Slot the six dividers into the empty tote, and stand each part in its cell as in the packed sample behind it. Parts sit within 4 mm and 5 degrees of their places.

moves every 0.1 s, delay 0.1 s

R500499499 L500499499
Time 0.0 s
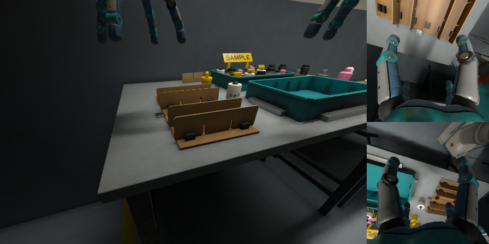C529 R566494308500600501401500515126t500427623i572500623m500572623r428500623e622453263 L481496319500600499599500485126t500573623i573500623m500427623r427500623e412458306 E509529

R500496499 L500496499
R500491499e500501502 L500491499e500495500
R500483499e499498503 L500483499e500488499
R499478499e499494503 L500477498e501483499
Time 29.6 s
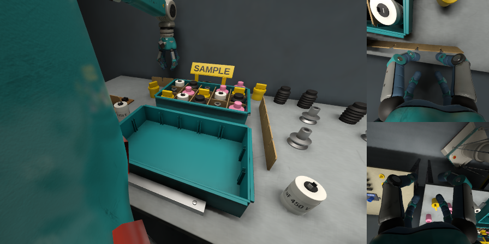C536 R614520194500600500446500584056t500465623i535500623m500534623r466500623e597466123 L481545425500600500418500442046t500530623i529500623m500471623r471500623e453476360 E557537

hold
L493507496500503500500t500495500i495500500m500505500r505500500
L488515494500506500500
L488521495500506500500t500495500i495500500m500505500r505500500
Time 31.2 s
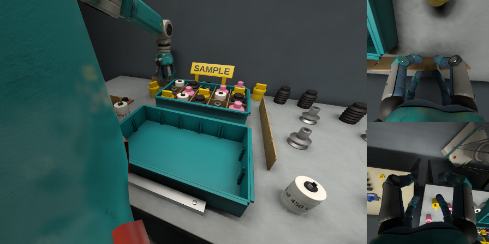C536 R614520194500600500446500584056t500465623i535500623m500534623r466500623e597466123 L477560423500600500414500449028t500521623i521500623m500479623r479500623e452484359 E557537

Lt500496500i495500500m500505500r505500500
Lt500496500i495500500m500505500r505500500
Lt500496500i495500500m500505500r505500500
Lt500496500i495500500m500505500r505500500
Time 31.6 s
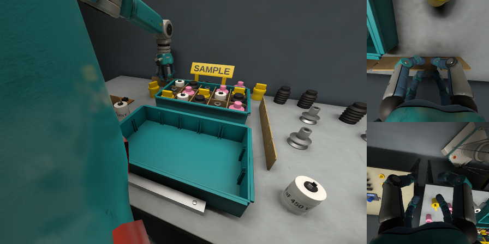C536 R614520194500600500446500584056t500465623i535500623m500534623r466500623e597466123 L477560423500600500414500449018t500516623i515500623m500485623r485500623e452484359 E557537

Lt500496500i495500500m500505500r505500500
Lt500496500i495500500m500505500r505500500
Lt500496500i495500500m500505500r505500500
Lt500496501m500506500r506500500
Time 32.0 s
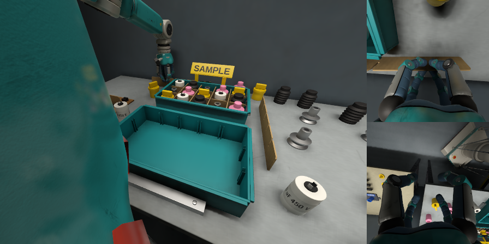C536 R614520194500600501446500584056t500465623i535500623m500534623r466500623e597466123 L477560423500600500414500449008t500511623i511500624m500490624r490500624e452484359 E557537

Lt500499500i497500499m500503499r503500499
Lt500492495i485500491m500514491r514500491
Lt500484488i475500481m500525481r524500481
Lt500480485i469500475m500530475r530500475
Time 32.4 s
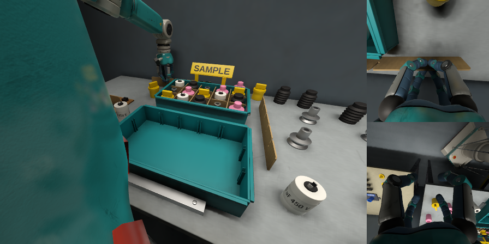C536 R614520194500600501446500584056t500465623i535500623m500534623r466500623e597466123 L477560423500600500414500449005t500510623i509500624m500492624r492500624e452484359 E557537

Li471500476r528500477
L500494502t500482487i471500477m500528477
L502484506
L503469506
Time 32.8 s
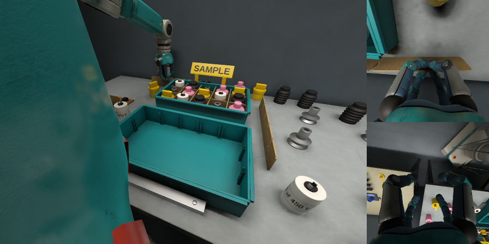C536 R614520194500600501446500584056t500465623i535500623m500534623r466500623e597466123 L477560423500600500414500449001t500508622i508500622m500493623r493500622e452484359 E557537

L502452503
L499440500
L499434499
L502436493500501500500
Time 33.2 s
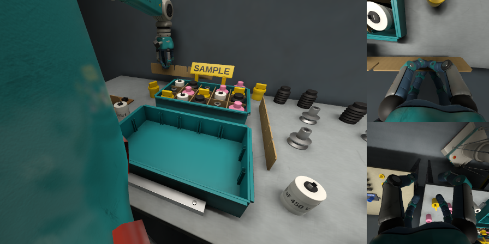C536 R614520194501600500446500584056t500465623i535500623m500534623r466500623e597466123 L478538425500600500414500449001t500508621i508500622m500493623r493500622e448470360 E557537

L506442483500504500500e479463495
L509458471500513500500e474468493
L511477461500524500500e471480492
L513492458499532500500e475488492
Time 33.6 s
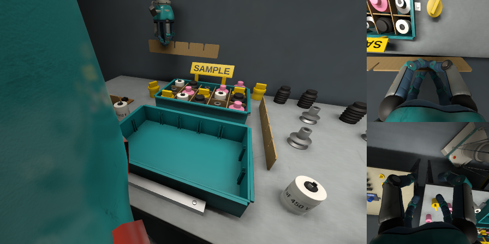C536 R614520194500600500446500584056t500465623i535500623m500534623r466500623e597466123 L481517416500600500408500461001t500508621i508500622m500493623r493500622e437457357 E557537

L513499460499535500500
L513502462500535500500
L512502462500534500500
L512502463499534500500
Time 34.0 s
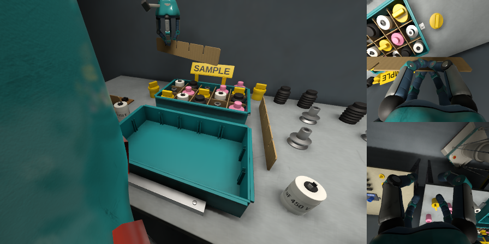C536 R614520194500600500446500584056t500465623i535500623m500534623r466500623e597466123 L487517399499600501401499512001t500508621i508500622m500493623r493500622e430454354 E557537

L512503463499534500500
L512504463499535500500
L512503462500535500500
L512503462500534500500
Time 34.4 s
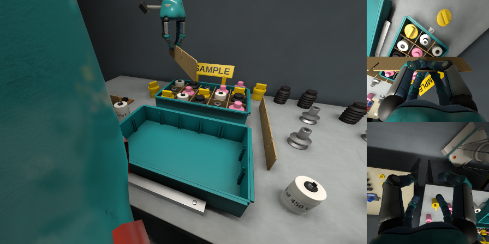C536 R614520194500600500446500584056t500465623i535500623m500534623r466500623e597466123 L492519383499600500420499560001t500508621i508500622m500493623r493500622e427453353 E557537

L512503463499534500500
L512503463499534500500
L512503463500534500500
L512503463500534500500
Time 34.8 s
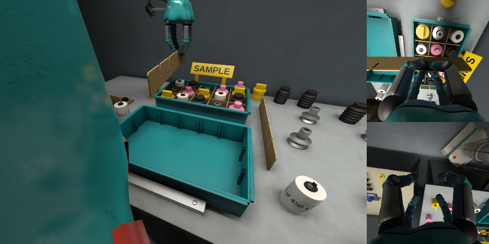C536 R614520194500600500446500584056t500465623i535500623m500534623r466500623e597466123 L497521367499600500460499591001t500508621i508500622m500493623r493500622e428453354 E557537

L512503463499534500500
L512503463499534500500
L512503463500534500500e514503505
L512503463500534500500
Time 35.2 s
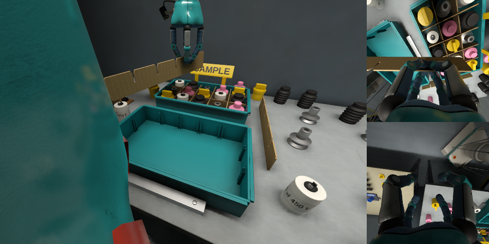C536 R614520194501600500446500584056t500465623i535500623m500534623r466500623e597466123 L503523351499600500510500599001t500508621i508500622m500493623r493500622e433455356 E557537

L512503462500534500500
L512504462500534500500
L512505463499534500500
L512506463499534500500
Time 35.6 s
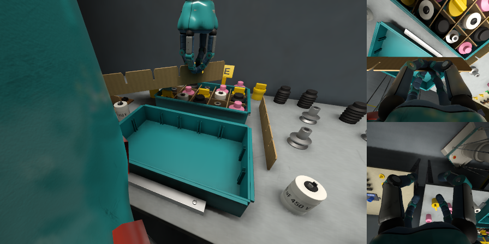C536 R614520194501600501446500584056t500465623i535500623m500534623r466500623e597466123 L508525335500600501558500581001t500508621i508500622m500493623r493500622e443459359 E557537

L512507461500534500500
L512511461500528500500
L512516461500519500500e540519501
L509520470500511500500e534517500
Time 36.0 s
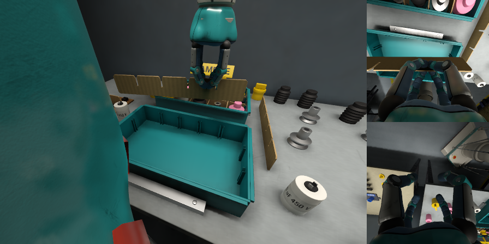C536 R614520194501600501446500584056t500465623i535500623m500534623r466500623e597466123 L514529318499600500588500548001t500508621i508500622m500493623r493500622e459466360 E557537

L504522485
L500518496t500483488m501528476r527500478
L499510500
L499504500
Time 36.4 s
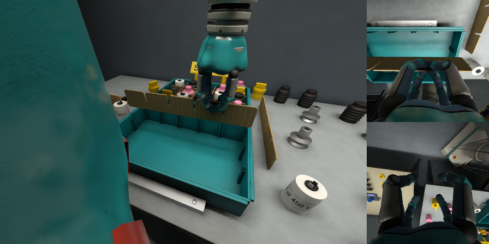C536 R614519194501600501446500584056t500465623i535500623m500534623r466500623e597465123 L516537313500600500591500542001t500508622i508500622m500493622r493500622e463471360 E557537

hold
hold
hold
hold
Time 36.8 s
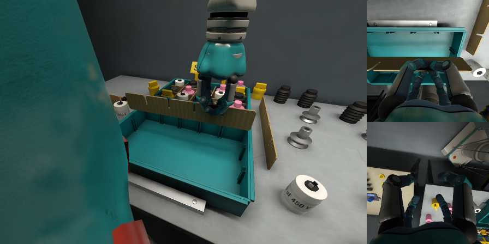C536 R614519194501600501446500584056t500465623i535500623m500534623r466500623e597465123 L516538313500600500591500542001t500508622i508500622m500493622r493500622e463471360 E557537

Li471500476m501528476
Lm501528476
Lm501528476
Lm501528476
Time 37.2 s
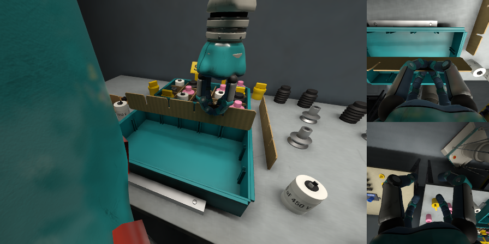C536 R614519194500600500446500584056t500465623i535500623m500534623r466500623e597465123 L516538313500600500591500542001t500508622i508500622m500493622r493500622e463471360 E557537

L500502498500501501500m501528476
L501508496500501502500m501528476
L501511495499501503500m501528476
L500510496m501528476
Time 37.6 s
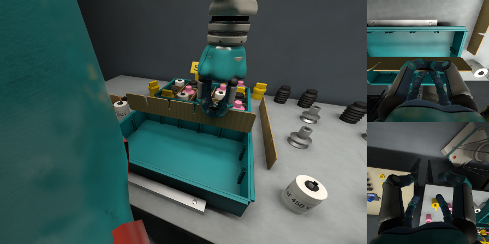C536 R614519194500600501446500584056t500465623i535500623m500534623r466500623e597465123 L516541312498600500591502541001t500508622i508500622m500493622r493500622e466474359 E557537

L499507498m501528476
L499503499m501528476
Lm501528476
L500499499m501528476
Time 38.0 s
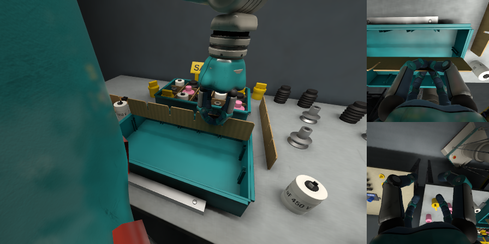C536 R614519194501600501446500584056t500465623i535500623m500534623r466500623e597465123 L516543311496600499591504541001t500508622i508500622m500493622r493500622e466475359 E557537

Lm502528476
Lm502528476
Lm502528476
Lm502528476
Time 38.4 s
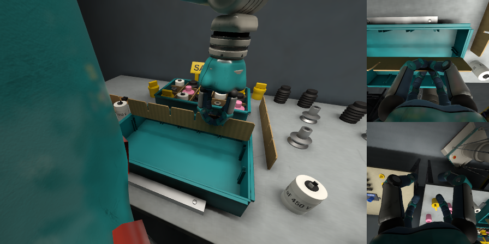C536 R614519194500600501446500584056t500465623i535500623m500534623r466500623e597465123 L516543311496600499591504541001t500508622i508500622m500493622r493500622e466475359 E557537

Lm502529476
Lm502529476r527500479
Lt501483488m502529476
L499502500500500501500t501483488m502529476
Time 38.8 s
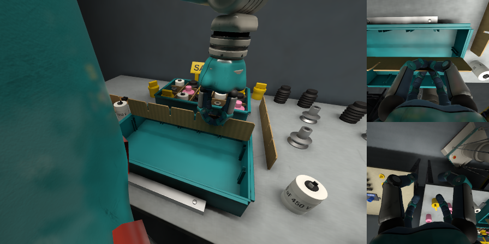C536 R614519194500600501446500584056t500465623i535500623m500534623r466500623e597465123 L516543311496600499591504541001t500508622i508500622m500493622r493500622e466475359 E557537

L499507500t501483488m502529476
L499510500t501483488m502529476
L499511500t501483488m502529476
L499513500t501483488m502529476
